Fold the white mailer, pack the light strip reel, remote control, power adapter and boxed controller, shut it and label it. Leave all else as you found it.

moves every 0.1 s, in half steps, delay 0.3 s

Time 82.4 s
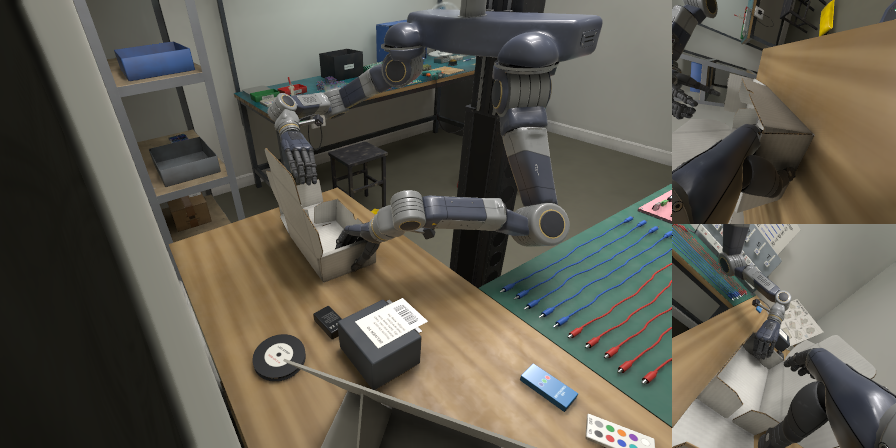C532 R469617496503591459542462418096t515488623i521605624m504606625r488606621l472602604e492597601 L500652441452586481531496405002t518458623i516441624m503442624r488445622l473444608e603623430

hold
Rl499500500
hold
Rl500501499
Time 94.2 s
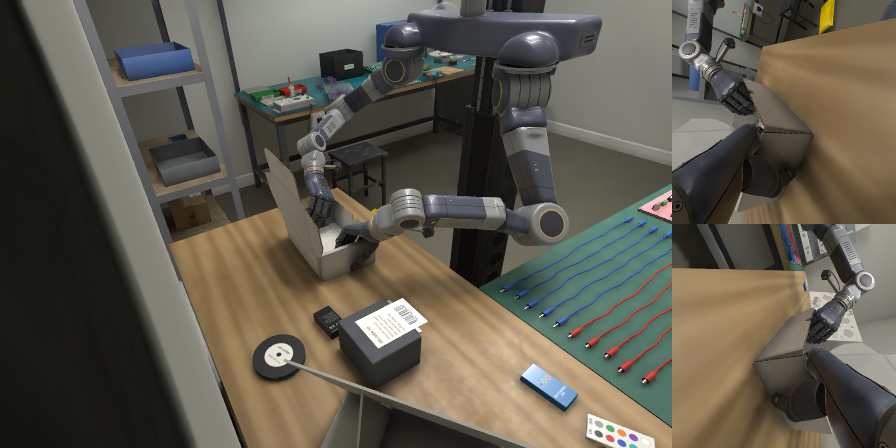C532 R474651492463586464560492420004t519539624i521558626m504557625r487555623l473555610e497603603 L499651441452585479532495406002t518458623i523440625m504442625r488444622l473444609e603623430

hold
hold
R499530498498498510500t499521492i499487495r501495498 L501506502512506505500t501463477i499521490m501508496l500501500
R501532497498496510500t499517494i499489496m500498499 L501504502521510510500t499469484i499517493m501506498r500503499
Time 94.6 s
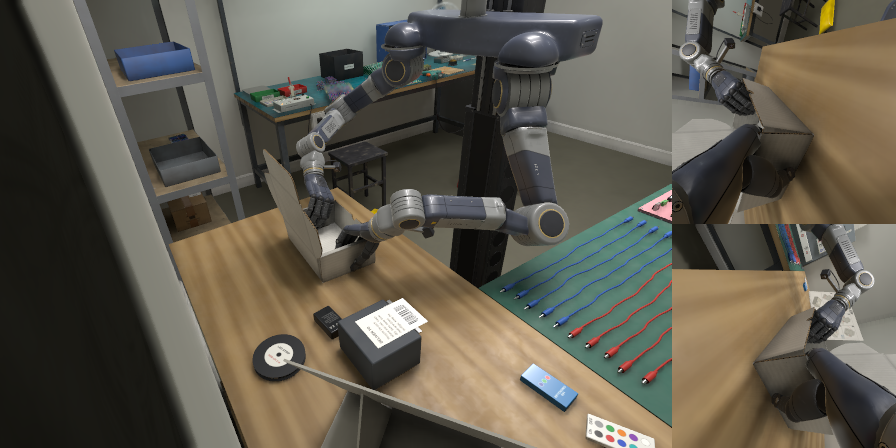C532 R474652492464586465560492420004t518539624i521557626m504557624r487555623l472555609e497604602 L500652441453586479533495406002t518458623i521440625m504442625r488444622l473444609e603623429

Rt499515495i499490496r500496498 L501510502518508509500t497476488i497513494m501503499r500502499
R501534497498496510500t498513496i500491497m500499500 L503522501t496480492i494510496m500501500l500499500e507506510
R501536497t498512496i500492497 L501530502t496483493i497506498m499500500r500501500
R501536497497496508500t498511497l500499500 L500536500t499486495i500504499m499501499r500502499
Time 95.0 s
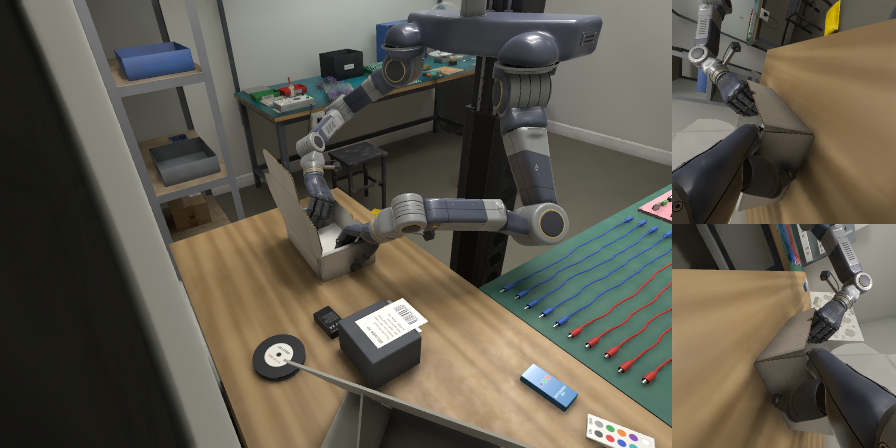C532 R474652492464586465560492420004t518538624i521557626m504557624r488555623l472555609e497604602 L499651441450585485531502405003t519460624i525442625m505443625r488445622l473445609e603623430

Rt498510497i499493498 L499538498t500487496i501503499
R501536497498496510500 L499536498t500488496i501502499m500500499
Rr501497499 Lt500489497
Rt499510497m500500499 Li500501500m500499500r500500501
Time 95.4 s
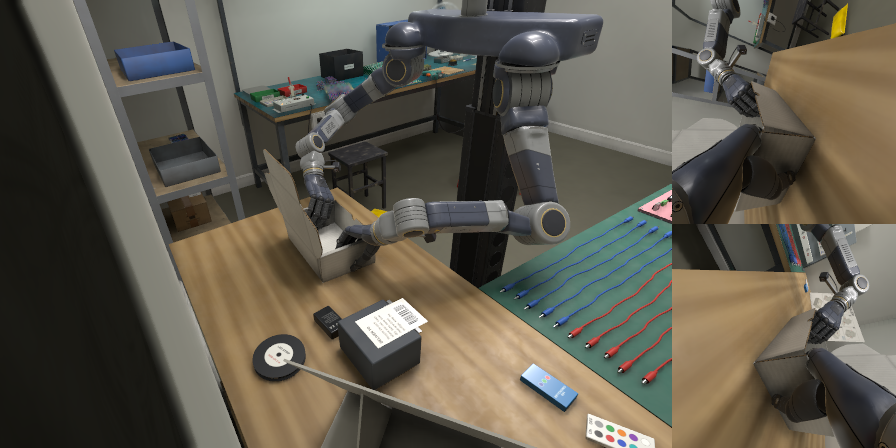C532 R474652492465587464561492421005t517537625i521557626m504557625r487554622l472554609e496603601 L500652441450586488532506405005t516463624i520443624m504443625r488445622l473444609e604623430

Ri500494498 Lt500489497
hold
Rt499510497m500500501 Li500499500
Rt499505498i500497499m500500501r500499499 Lt500494499i500499500
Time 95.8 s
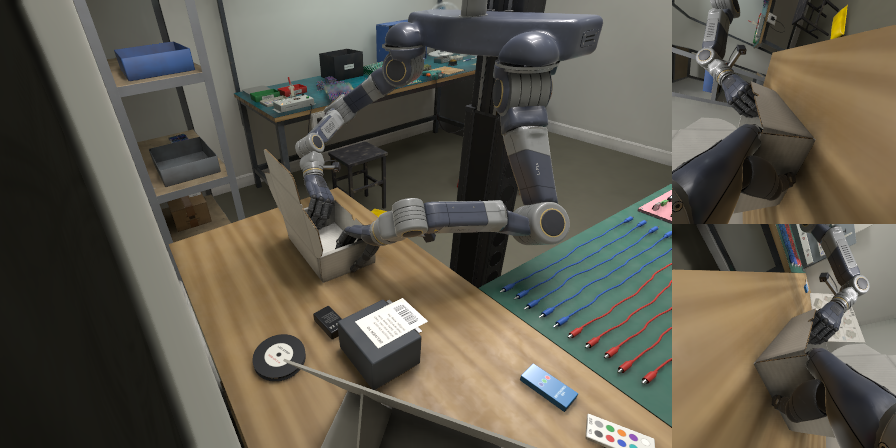C532 R474652492465587465561492421005t517537625i521557626m504557624r487554622l472554609e496604601 L500652442451587488532505405007t515465625i521443624m504443624r488446621l473444609e603623430

Rt499500500i499500500m500500499r499500500 Lt501500500i500501500
Rt500499500i500502500m500501499r500502500l500502500 Lt500501500i500499500m500498500r500498500l500498500
R499534498t500498500i500503500m500503500r500503500l500503500 Lt500502499i500497500m500497500r500497500l500497500
Rt500497499i500505500m500505500r501504500l500505500 Lt500502499i500494500m500496500r500495500l500495500
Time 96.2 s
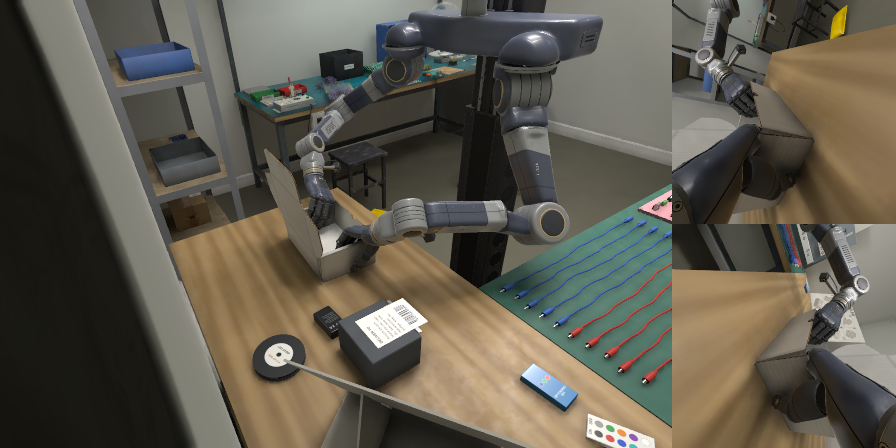C532 R474652492465587464561492421006t517536625i521557626m504557625r487554622l472554609e496604601 L500652442451586488532505405008t515466625i521443624m504443624r488446622l473444609e603623430

Rt500493499i500511500m500509500r500511500l500509500 Lt500508499i500488501m500492500r500488500l500492500
Rt499489499i500515500m500510501r500512499l500512500 Lt500508499i500485502m500493501r500488500l500491500
Rt499493500i500510499m500505501l500511500 Lt500505499i501484502m500495501l500491500
Rt499497500i500502500m500502501 Lt500501500i501487502m500497501r500497500
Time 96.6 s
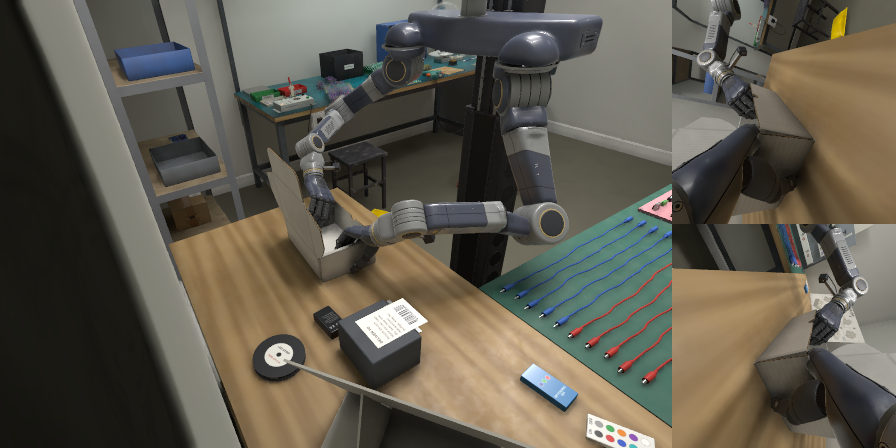C532 R475652492465587464561492421011t517533625i521558626m504560624r487557622l472557609e496604601 L499653442451586490531506405013t515470625i521443623m504440624r488443622l473441609e603623430

Lt500499501i501489502
R498526501t499501500e510506506 L503520492t500499500
R498512501500498509500i500499500 L503506492500504504500t500499500
R501496502501498506500 L502492495501504502500
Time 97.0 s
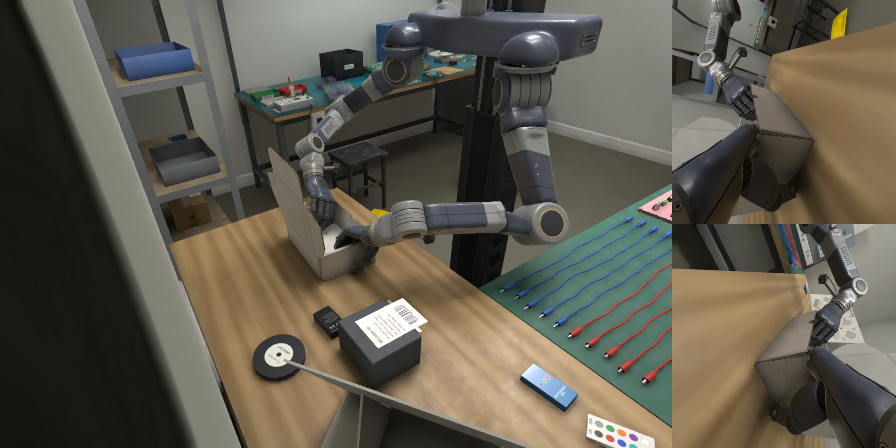C532 R475652491466587464561492422031t516524624i521571625m504568625r487568621l472570609e496604601 L499653443450586490530506405030t515476624i521430624m504433625r488431622l473430609e603623430

R501482502498498505500 L503478496502504504500i501500500
R504470503498500501500 L504468500504502500500i500508500
R506462504502502495500 L506464504506500495500i500509499
R504472503504502494500 L505472504505500493500
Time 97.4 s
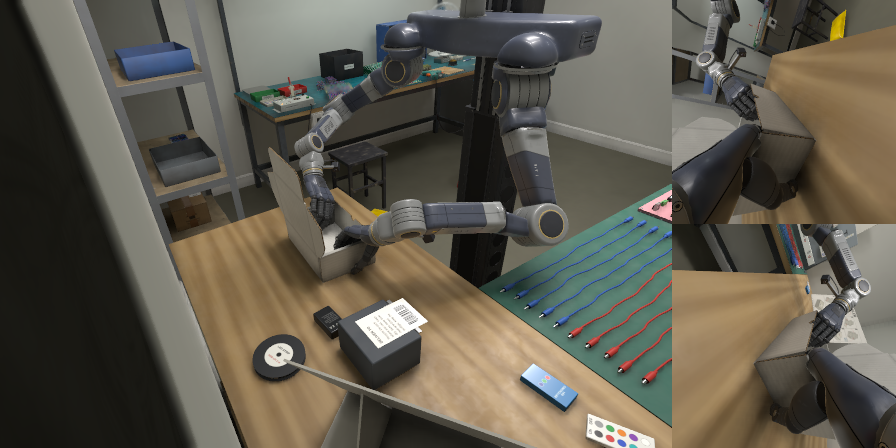C532 R475652492466587465562493422029t515525624i521569626m504568625r487569621l472571609e495602601 L499652442452587490530506405033t515475624i521422626m504432625r488431622l473429609e603623430

R501488502 L501488502
hold
hold
hold
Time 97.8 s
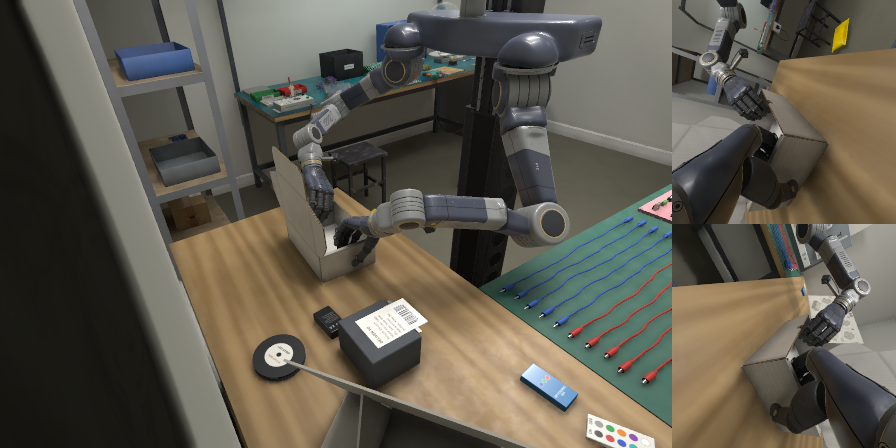C532 R475645492468589467561493421029t515525624i521569626m504568625r487569621l472571609e493599602 L500645442454589493530508405029t515475624i521430625m504432625r488431622l473429609e601620426

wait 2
L503502501
hold
L503502501
hold
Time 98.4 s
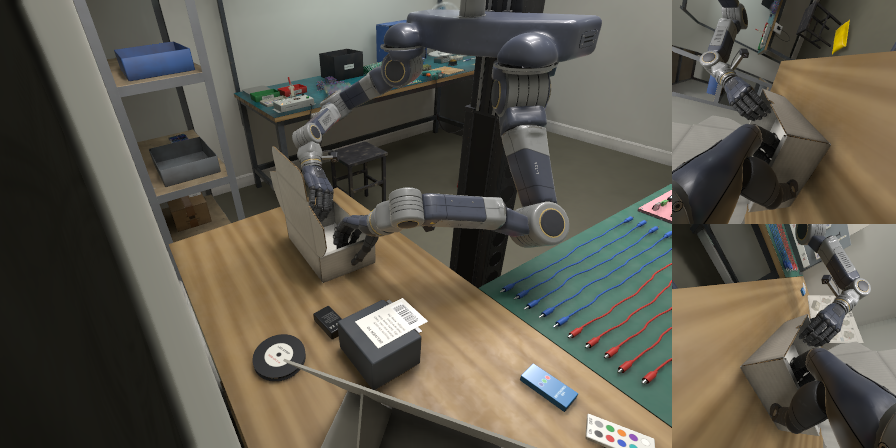C532 R475645492468589467561493421029t515525624i521569626m504568625r487569621l472571609e493599602 L500645442455589494530508405029t515475624i522431625m504432625r488431622l473429609e601620426

hold
R502462499508504485500e472468490 L504460498506498486500
R500422500515508472500e453444479 L506422495513496473500
R501414511516510469500e462442488 L516414487518492469500
R504424529513512469500e479450504 L530424480519488470500
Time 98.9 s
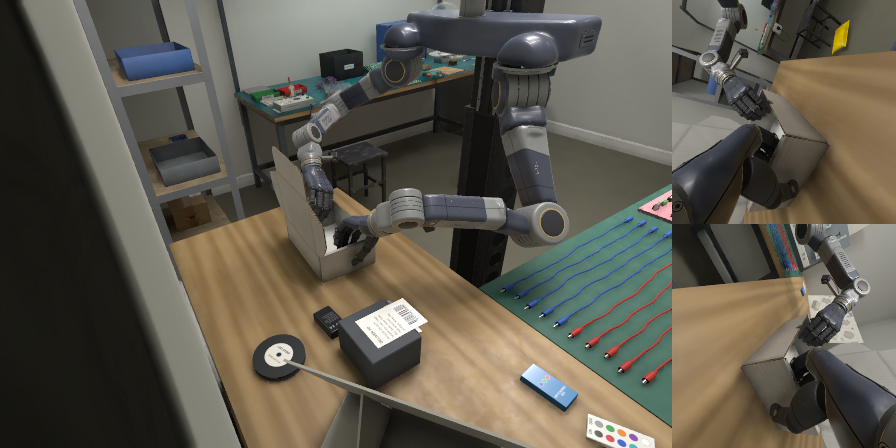C532 R475644492470590468561492421029t515525624i521569626m504568625r487569621l472571609e493599602 L500644442456590494530509405029t515475624i522431625m504432625r488431622l473429609e601620426

R503436555512516471500e501462529 L548436466518484473500
R498448575511518474500 L561450453514482475500
R489464589510520479500 L567466437510480479500e537476481
R479480596511520486500 L566480426503480485500e546480485
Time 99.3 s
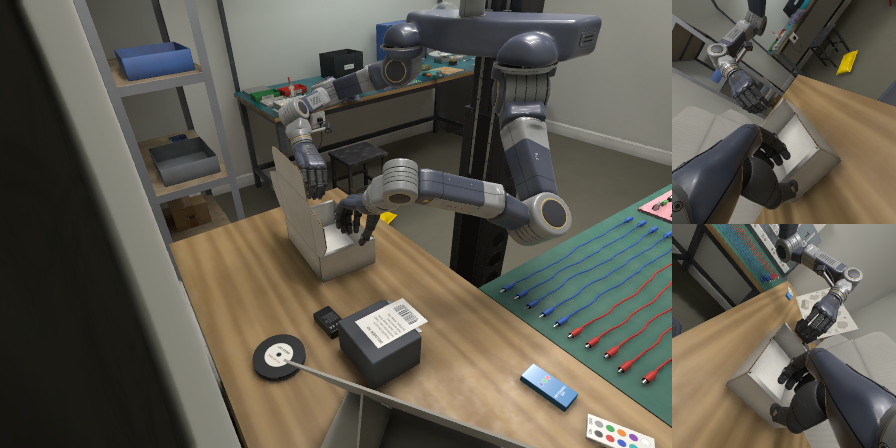C532 R476627497489597480551488415029t515525624i521569626m504568625r487569621l472571609e486587601 L506627439478597504539513409029t515475624i522431625m504432625r488431622l473429609e595609416

R473488597511520490500 L566488422502482486500e545482491
R472490591510518493500 L558492425501484488500e538482492
R483494556507510496500 L535496455499490494500e522490495
R496500518 L513498486499496498500
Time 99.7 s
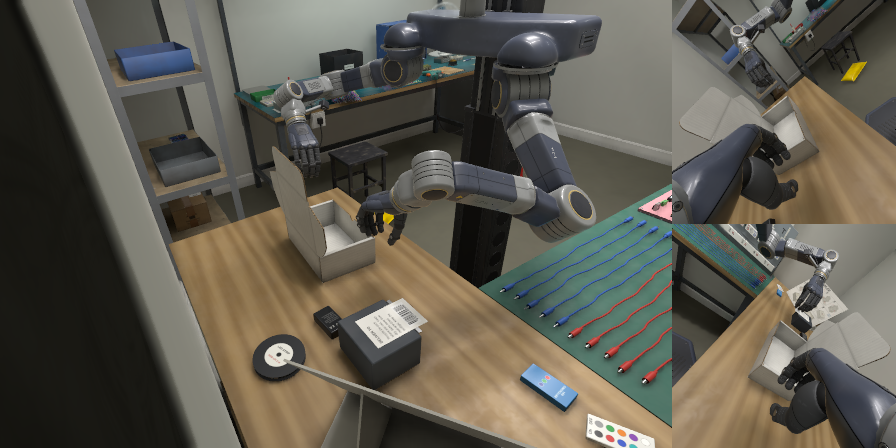C532 R473620517501599488536489407029t515525624i521569626m504568625r487569621l472571609e493582613 L521620424491599508554512417029t515475624i522431625m504432625r488431622l473429609e603604412

R501502502
hold
hold
hold
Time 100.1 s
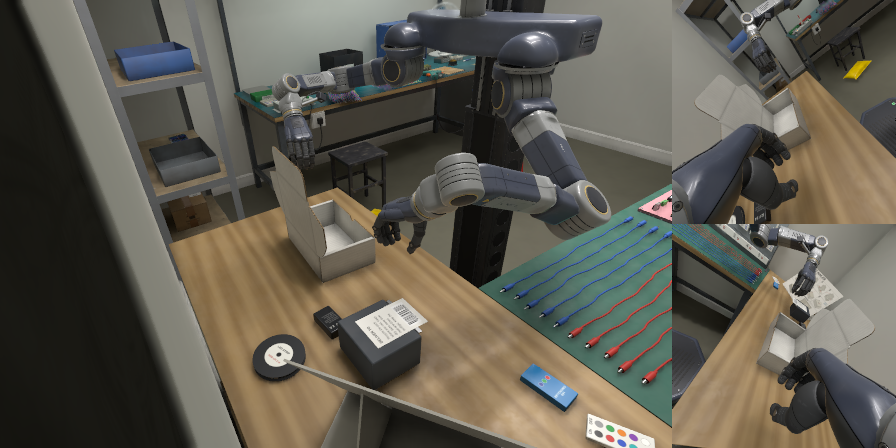C532 R470619527503600492530492405029t515525624i521569626m504568625r487569621l472571609e499580619 L527619416494600508560510421029t515475624i522431625m504432625r488431622l473429609e608602411

R503498501 L501498502
L501498502
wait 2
B499501497
B495504487
B490509472
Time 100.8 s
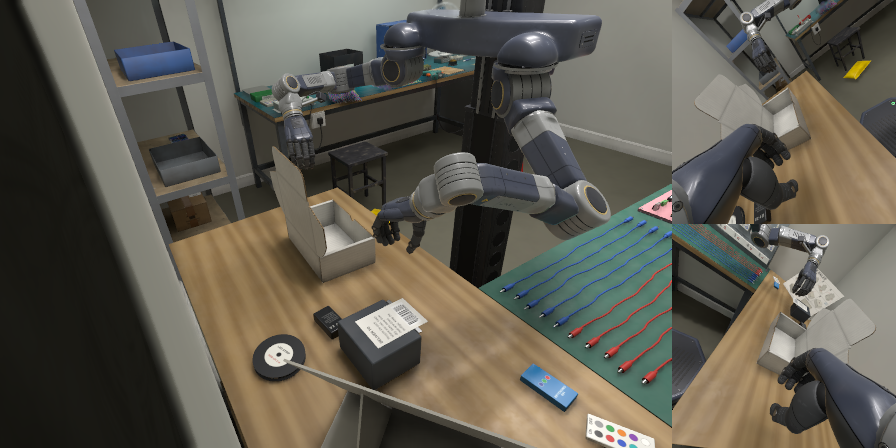C532 R470619527503600492530492405029t515525624i521569626m504568625r487569621l472571609e499580619 L527619416494600507560509421029t515475624i522431625m504432625r488431622l473429609e608602411

L505498502500500500500 B486515458
B482519447
B479522438
B478524432
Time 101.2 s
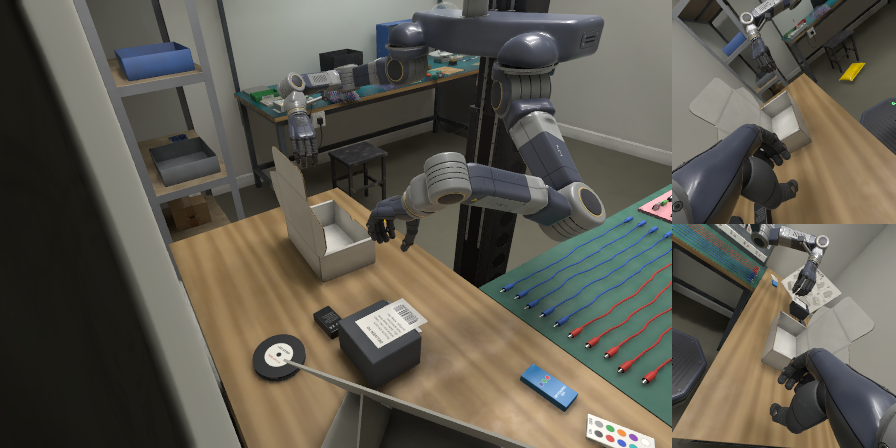C532 R473619534502600492524492403029t515525624i521569626m504568625r487569621l472571609e506580622 L524619419495600508555509417029t515475624i522431625m504432625r488431622l473429609e606602410

B477525429
B477525429
B478524432
B480522439
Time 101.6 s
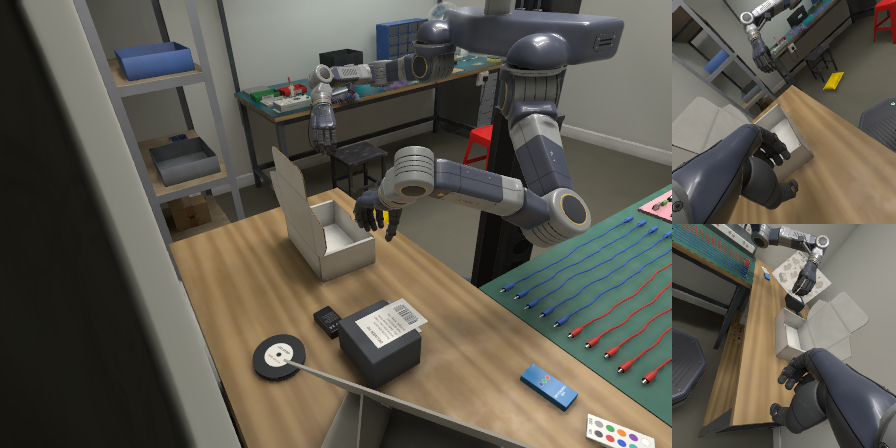C532 R490619552500600492505492400029t515525624i521569626m504568625r487569621l472571609e537580632 L517619430497600509538509408029t515475624i522431625m504432625r488431622l473429609e596602405

B482518448
B486514459
B491509472
B496505486
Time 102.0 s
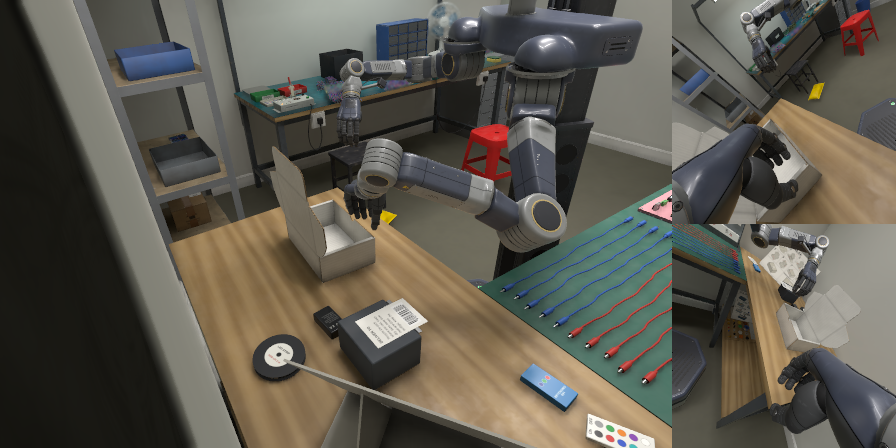C532 R510619567499600492485492402029t515525624i521569626m504568625r487569621l472571609e573580637 L512619442498600509519509402029t515475624i522431625m504432625r488431622l473429609e583602402

hold
hold
hold
hold
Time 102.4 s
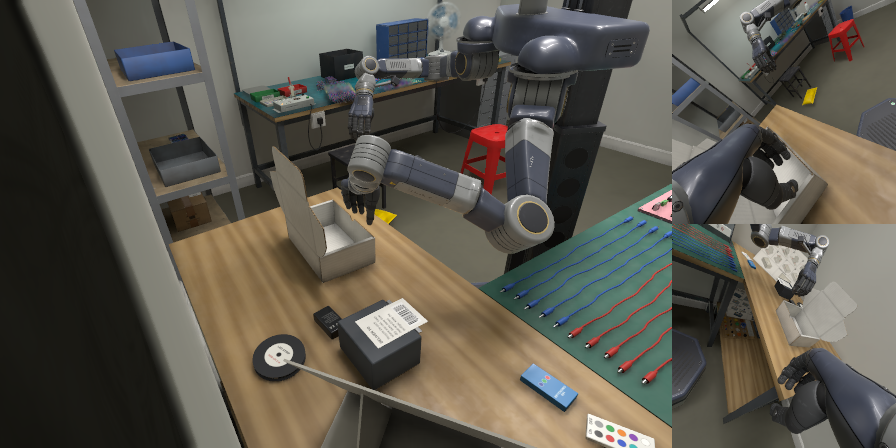C532 R517619571498600492478492403029t515525624i521569626m504568625r487569621l472571609e588580636 L511619447499600509512509401029t515475624i522431625m504432625r488431622l473429609e578602401

hold
hold
hold
L507482470500484500500t500502500i499498500m500498500r500498500l500497500
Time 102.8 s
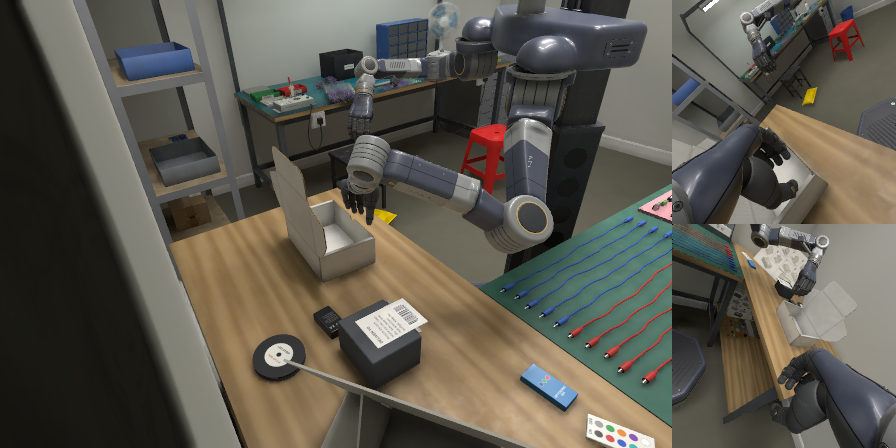C532 R517619571498600492478492403029t515525624i521569626m504568625r487569621l472571609e588580636 L511619447499600509512509401029t515475624i522431625m504432625r488431622l473429609e578602401

L512464440499468498500t500510500i499490500m500489500r500489500l500489500
L515458427499464498500t500519500i500482500m500481500r500483500l500482500
L513460428499464498500t500524500i500476500m500479500r500476499l500481498
L510464432499462498500t500525499i500476500m500475500r500476500l500482495e533482481
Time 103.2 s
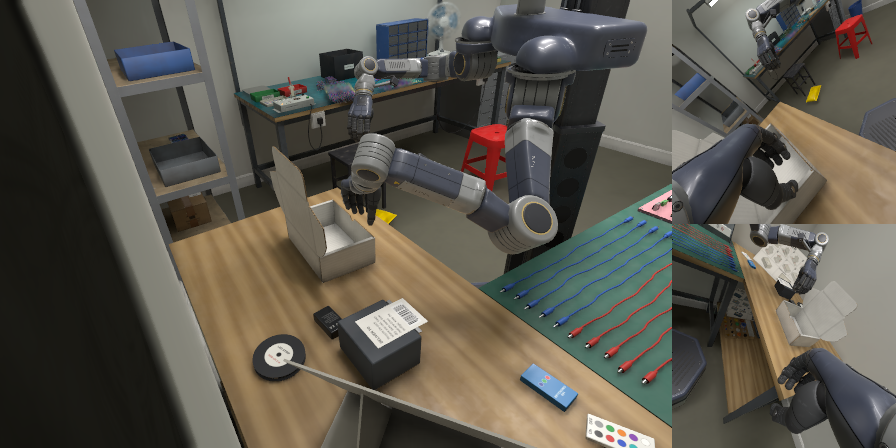C532 R517619571498600492478492403029t515525624i521569626m504568625r487569621l472571609e588580636 L511616442499600509520509403031t515476624i521430625m504430625r488429622l473427609e580602400

L505468435499462498500t500519498m500480500r500483500l500487495e531482482
L500474439499464498500i500491498r500491500l499490495e524486485
L496482444499464498500r500495499e518488491
L489490447499464498500e514490493
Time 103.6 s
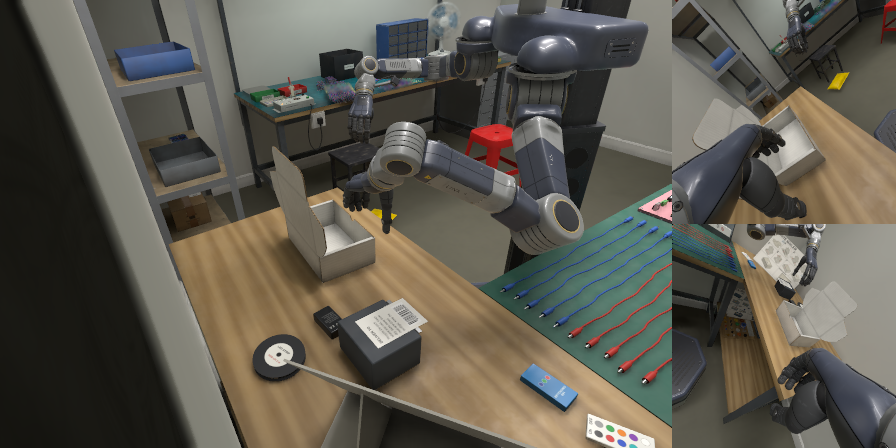C532 R517619571498600492478492403029t515525624i521569626m504568625r487569621l472571609e589580636 L513608426498600508547508412090t515505624i521399626m504401626r487400622l472403606e588599396

L482498451499464498500
L477504455497464499500
L475510459497464499500
L469516462499462498500
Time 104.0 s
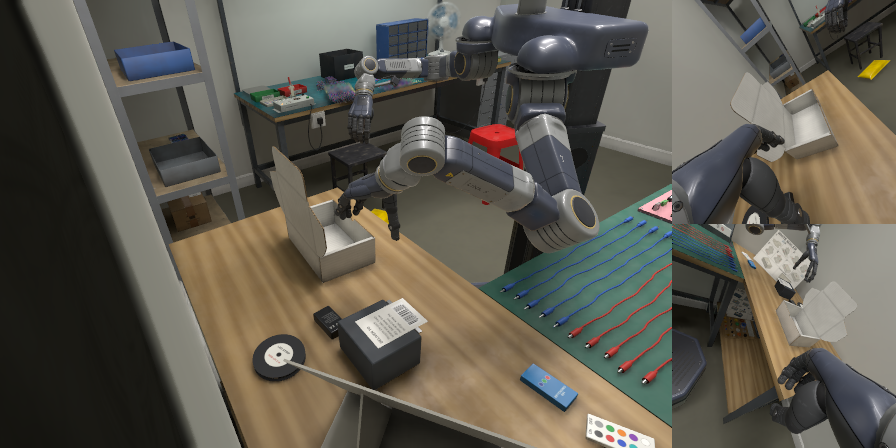C532 R517619571498600492478492403029t515525624i521569626m504568625r487569621l472571609e588580636 L511605414497600507570507429096t515512623i521398625m504394625r487394621l472396603e592597394

L464520465499462498500
L459526469497464499500
L459528472497464499500
L457530473497464499500e486502503
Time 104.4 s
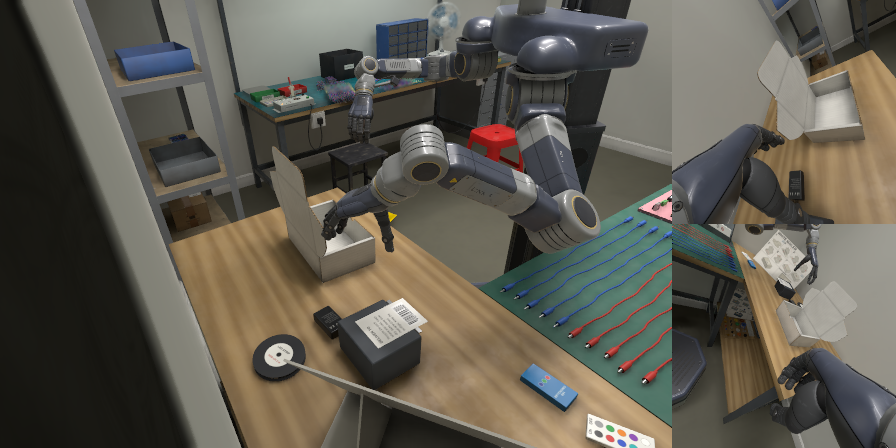C532 R517619571498600492478492403029t515525624i521569626m504568625r487569621l472571609e588580636 L504608404497600506587505452096t515512623i521398626m504394625r487393621l472396603e593597394

L456532471499464498500e484500504
L456532471500464500500e479502506
L455534474498464501500e477504507
L455534474497462499500
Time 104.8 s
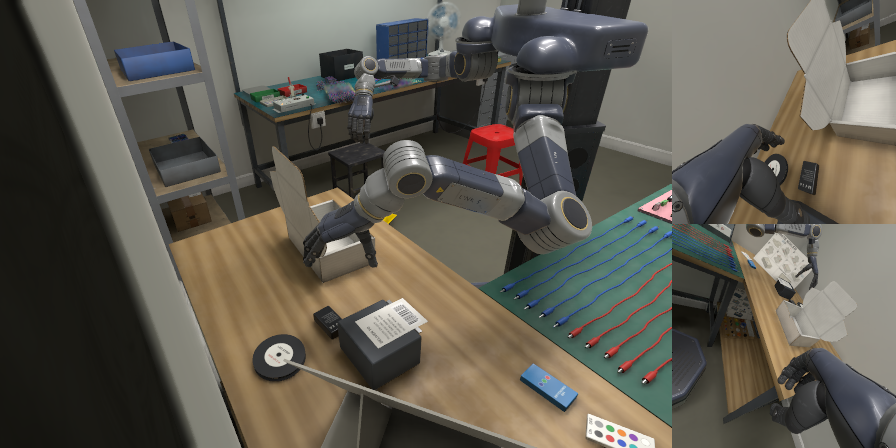C532 R517619571498600492478492403029t515525624i521569626m504568625r487569621l472571609e588580636 L495614398498600504597503478096t515512623i521398626m504394625r487393621l472396603e590598395

L455532474497462499500
L454532472497464499500
L454534472499464498500
L454532472499464498500
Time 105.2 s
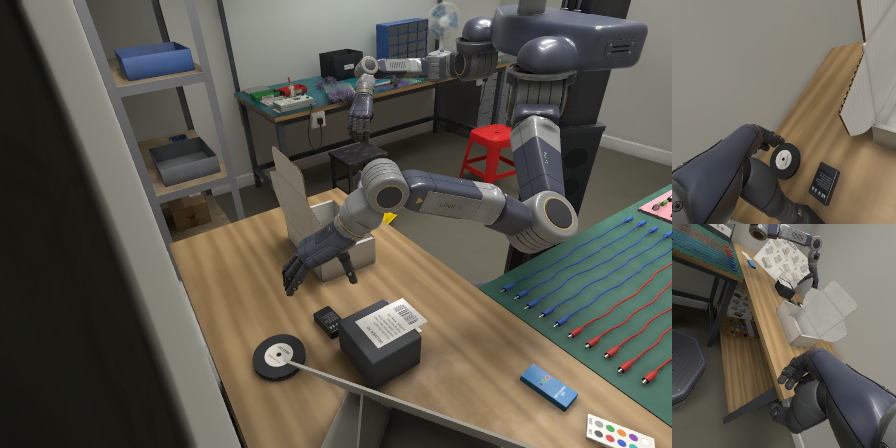C532 R517619571498600492478492403029t515525624i521569626m504568625r487569621l472571609e588580636 L484622391498600503600502506096t515512623i521398626m504394625r487393621l472396603e585598396

L455532474497464499500
L455532474497462499500
L454532472497462499500
L454532472498464501500
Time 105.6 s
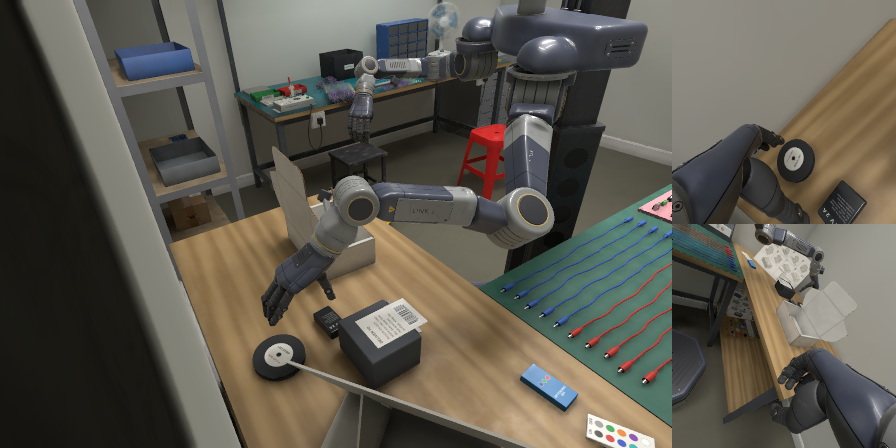C532 R517619571498600492478492403029t515525624i521569626m504568625r487569621l472571609e588580636 L474630384499600502594500533096t515512623i521398626m504394625r487393621l472396603e576597399

L458530474498466501500
L475516486497478499500
hold
hold
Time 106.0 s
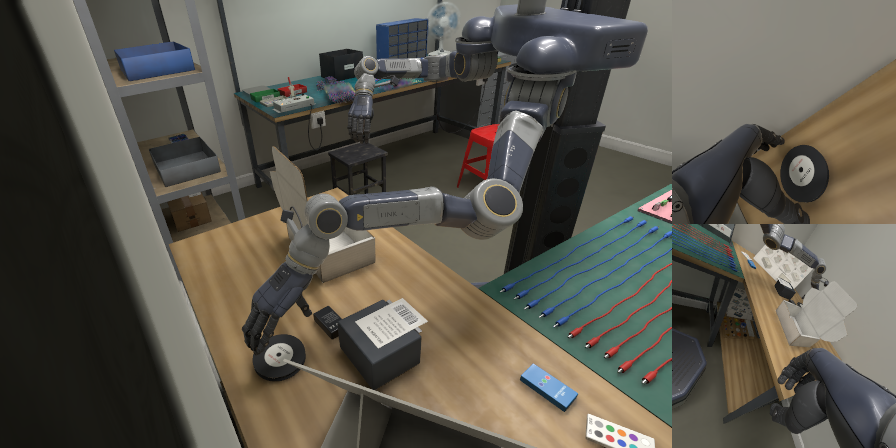C532 R517619571498600492478492403029t515525624i521569626m504568625r487569621l472571609e589580636 L463637378500600501581500558096t515512623i521398626m504394625r487393621l472396603e564594403

hold
hold
L500500500t500502499i500493497m500499499
Lt501510496i500485493m500493496r500496499l500498499
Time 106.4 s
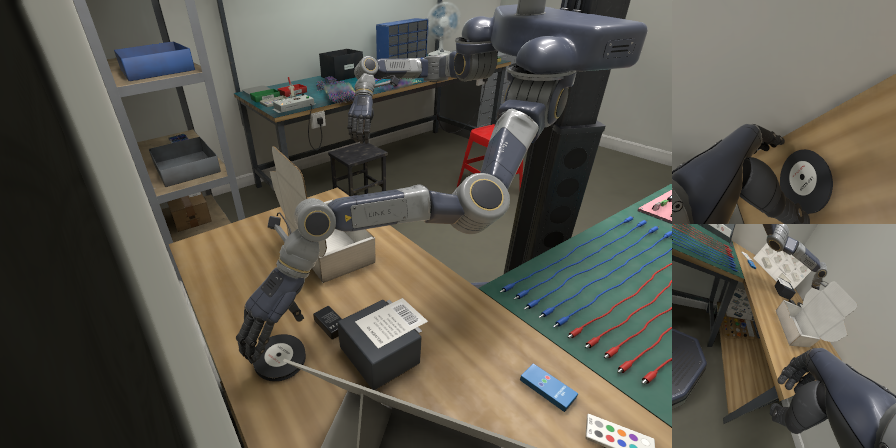C532 R517619571498600492478492403029t515525624i521569626m504568625r487569621l472571609e589580636 L461639377500600500577500563096t515512623i521398626m504394625r487393621l472396603e560592406

Lt500517491i500478488m500487492r500490494l499493495
Lt501519487i500477484m500480486r500483489l499487490
Lt499514488i500483487m500487489r500484488l499485488
Lt500507493m500489491l498485486
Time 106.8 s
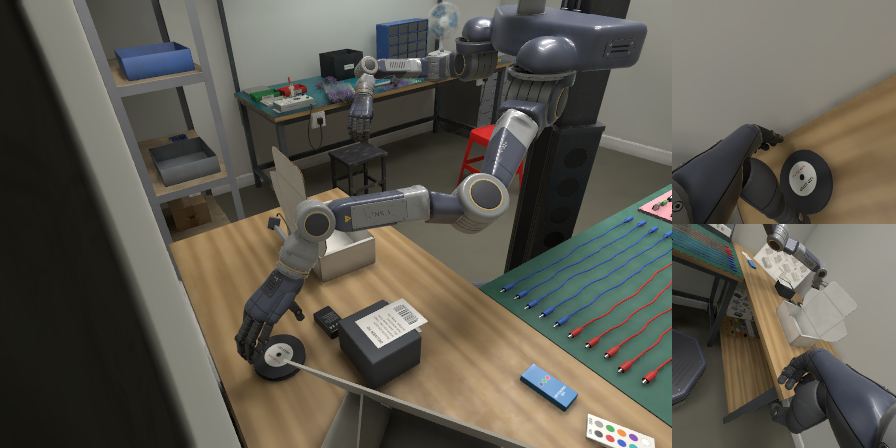C532 R517619571498600492478492403029t515525624i521569626m504568625r487569621l472571609e589580636 L461639377500600500577500563096t515518621i521391623m504389623r487391621l472395602e559592406

Lt500504496i501496496m500495496r500492493
Lt500502498l499495494
L503500501t500498501i500506504m500502502r500503502l501502502
L501518502t500490508i500515511m500511509r500512510l502509510e499500503
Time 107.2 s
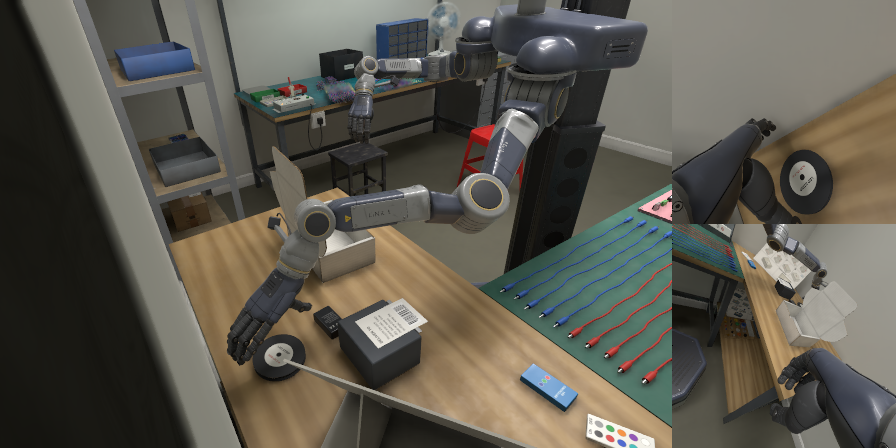C532 R517619571498600492478492403029t515525624i521569626m504568625r487569621l472571609e589580636 L461639377500600500577500563096t515535608i521371609m504371609r487373608l470378587e559592406

L500542504501500502500t500488509m500512510e497508508
L500548504t500490507i500506504m500511508l501505505
L501542502t500494504i500503502r500504503l501504503
L503538501500500500500t500497503i500504502m500501500
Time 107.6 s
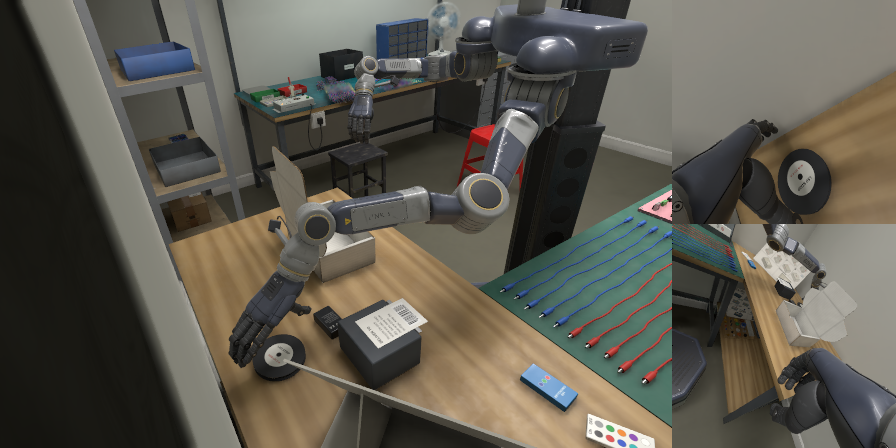C532 R517619571498600492478492403029t515525624i521569626m504568625r487569621l472571609e589580636 L461642377500600500577500563096t515530612i521380615m504376614r487378612l471382591e559593406

L503536501t500508495i500501501m500501501r500502501
L503524501t500503498
Lt500500499m500501501
L502498499t500497501
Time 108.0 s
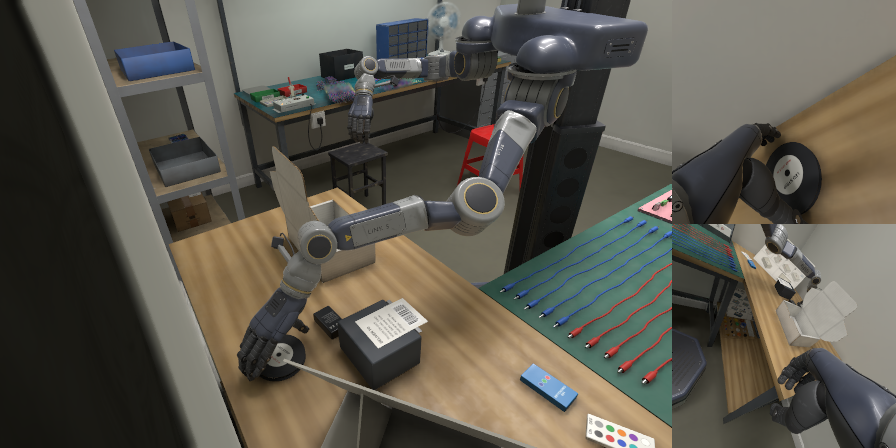C532 R517619571498600492478492403029t515525624i521569626m504568625r487569621l472571609e589580636 L460652377500600500577500563096t515522618i521386619m504384619r487383616l473390598e559595408

Lt500498502
Lt500494503i500504502m500502501r500504503l499501501
Lt500501499i500503501r500502501l499506504
Lt500494504i500510506m500510505r500509505l500512507
Lt500490505i500510505m500512504r500513503l500511506
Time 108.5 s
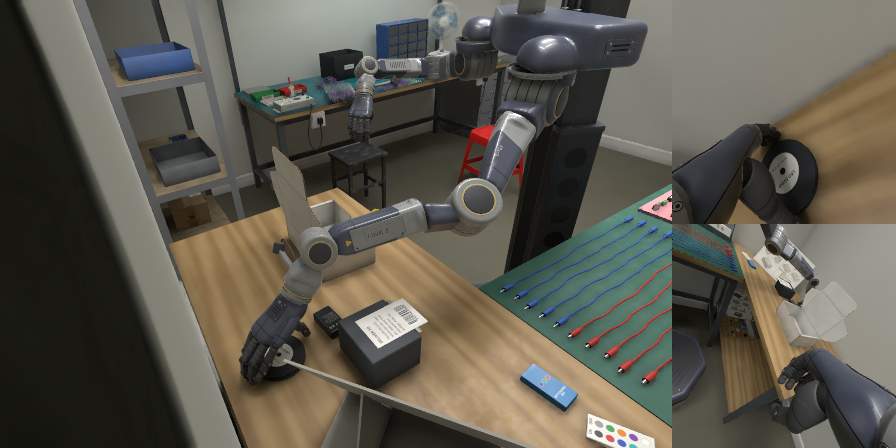C532 R517619571498600492478492403029t515525624i521569626m504568625r487569621l472571609e589580636 L460654377500600500577500563096t515524616i521385619m504385620r487384616l473390598e559596409

Lt500490505i500510504m500512503r500512503l500506503
Lt500488504i500510502m500511501r500511501l500502501
Lt500489502m500507501r500506500
Lt500495502i500503501m500502501l500501501
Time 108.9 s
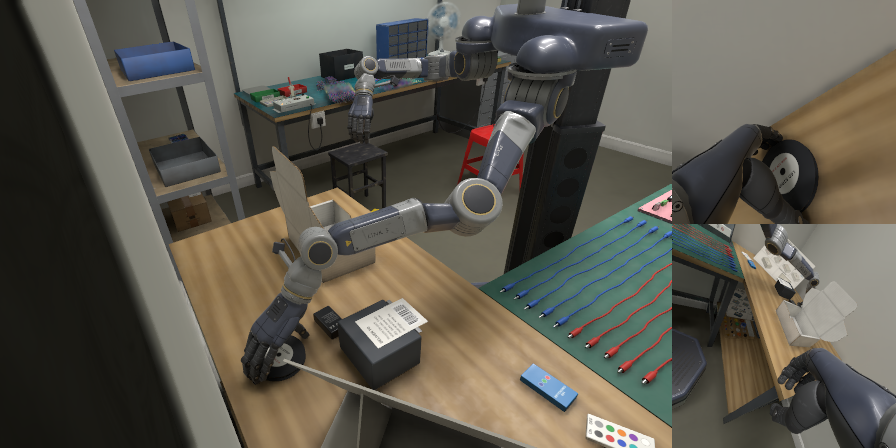C532 R517619571498600492478492403029t515525624i521569626m504568625r487569621l472571609e589580636 L460654377500600500577500563096t515517621i521394624m504393624r487394621l472401605e558596409

Lt500488503i500506502m500503501r500501500
Lt500480504i499511502m500506501r500503501
Lt500478504
Lt500475504i499514501m500510500l500502501
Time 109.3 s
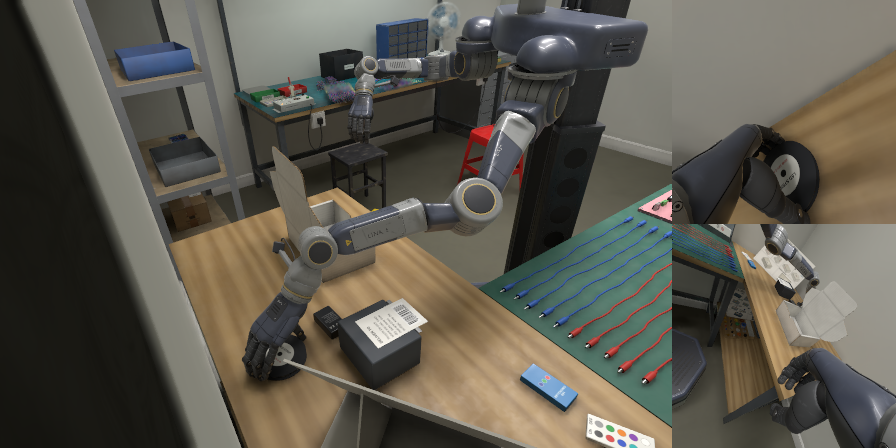C532 R517619571498600492478492403029t515525624i521569626m504568625r487569621l472571609e589580636 L460654377500600500577500563096t515513623i521399625m504398625r487402621l472403606e559596409

L503500501
L503474501l500502501
L504440500
L516420505500506500500
L533422517500514500500t498476505r501502500e535492467
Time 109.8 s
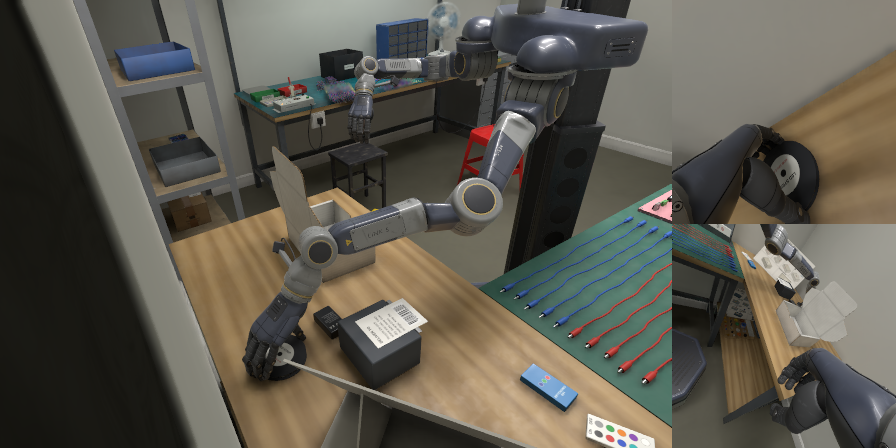C532 R517619571498600492478492403029t515525624i521569626m504568625r487569621l472571609e589580636 L460654377500600500577500563096t515512623i521400625m504399625r487402622l472405607e559596409

L555434528500522500500e560506463
L575446538500532500500e578522467
L587454543502536499500e583526473
L591456546502538499500e579522480
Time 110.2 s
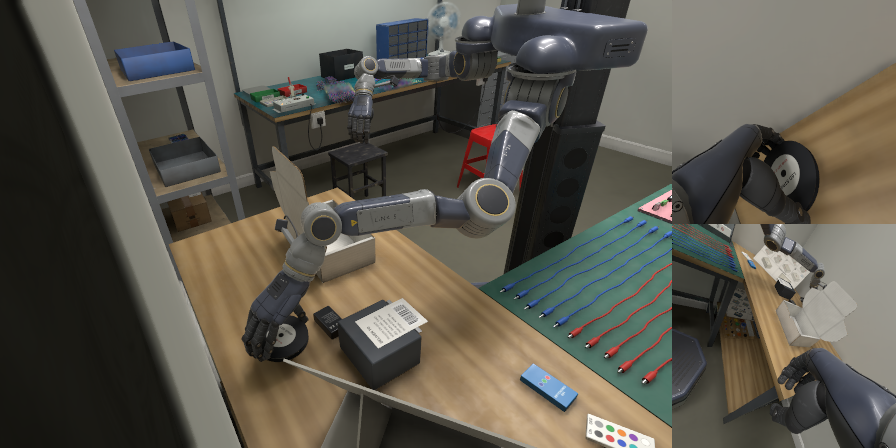C532 R517619571498600492478492403029t515525624i521569626m504568625r487569621l472571609e589580636 L464639379500600500580500560096t515512623i521401625m504399625r487403622l472406608e564595404

L591456546502538499500e574518487
L591456546502538499500e569512490
L589458547502538499500
L586458546502538499500
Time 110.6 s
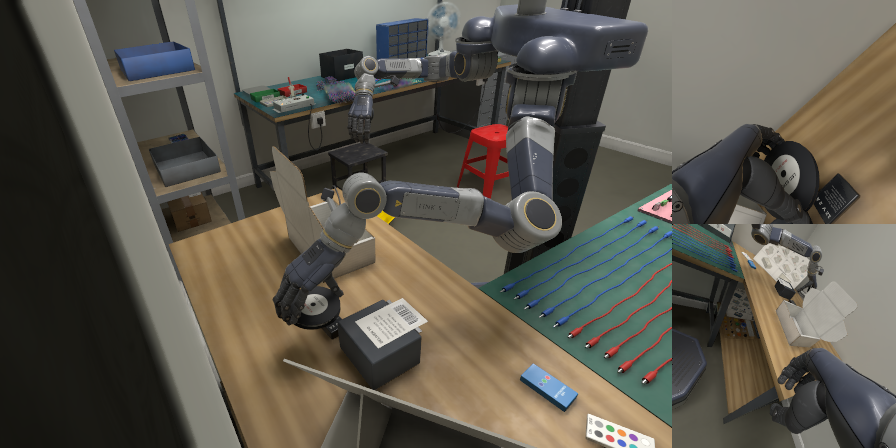C532 R517619571498600492478492403029t515525624i521569626m504568625r487569621l472571609e589580636 L482628388499600499593501537096t514512623i521401625m504399625r487402622l472406608e582600398

L580460547502538499500
L571466551501538497500
L553474556501538497500e526496498
L537482560502538499500e513494498
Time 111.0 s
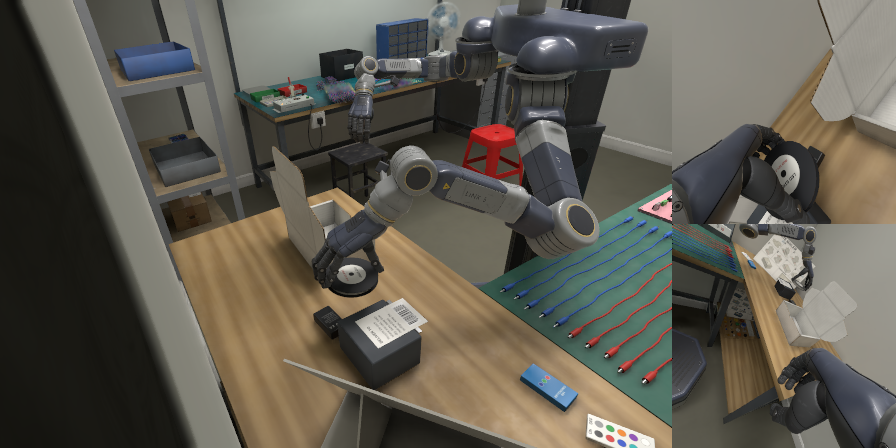C532 R517619571498600492478492403029t515525624i521569626m504568625r487569621l472571609e588580636 L501619398499600500600501510096t514512623i521401625m504399625r487402622l472406608e597603397

L518492565502538499500t500476505e495498498
L500502570502538499500e479500499
L482510574502538499500
L468518579500538500500
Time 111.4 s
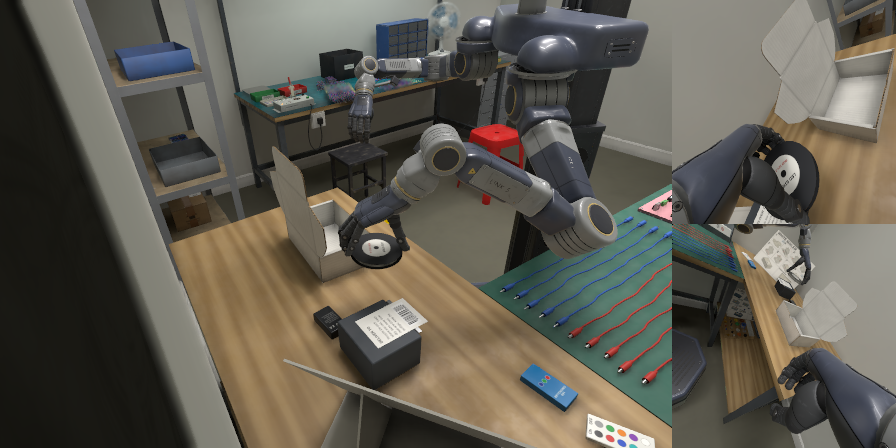C532 R517619571498600492478492403029t515525624i521569626m504568625r487569621l472571609e588580636 L513613410499600500598501481096t514512623i521401625m504399625r487402622l472406608e603603397

L459524582500536500500
L452526583500536500500
L451526584500536500500e431492510
L451526584501536502500e429490514
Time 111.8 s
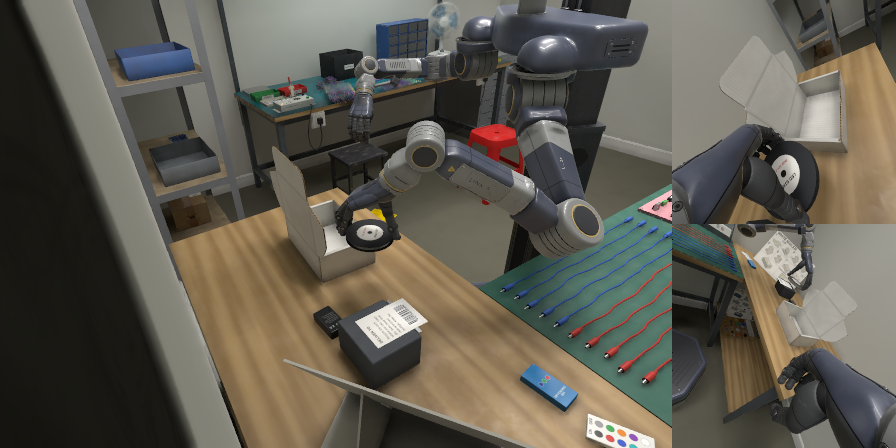C532 R517619571498600492478492403029t515525624i521569626m504568625r487569621l472571609e588580636 L509616426500600500589500454096t514512623i521401625m504399625r487402622l472406608e596603397

L452526583501536502500e426492522
L450526582501536502500e423490530
L450526582501538502500e422488536
L453526580501536502500e424488541
